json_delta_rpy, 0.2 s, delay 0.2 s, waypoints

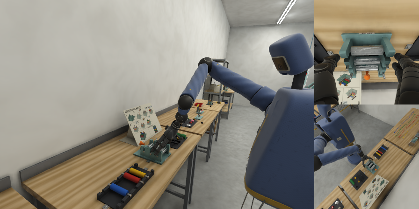R 681 73 942, 44 8 -89, -8 100 5, 152, tips 0 -88 177, 15 88 177, -15 88 178. Base. Camera 124 909 1455, 58 -79 -21, -80 -60 5

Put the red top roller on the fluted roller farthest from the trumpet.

{"arm": {"position": {"x": -4.8, "y": 63.7, "z": 66.7}, "rotation": {"roll": 0.6, "pitch": 3.9, "yaw": 20.0}, "thumb": {"thumb_x": 0.0, "thumb_y": -0.6, "thumb_z": 0.1}, "index": {"index_x": 0.0, "index_y": -0.3, "index_z": -0.3}, "middle": {"middle_x": 0.0, "middle_y": 0.1, "middle_z": -0.6}}, "base": {"forward": -0.2, "left": 0.5, "turn_left": 0.0}}
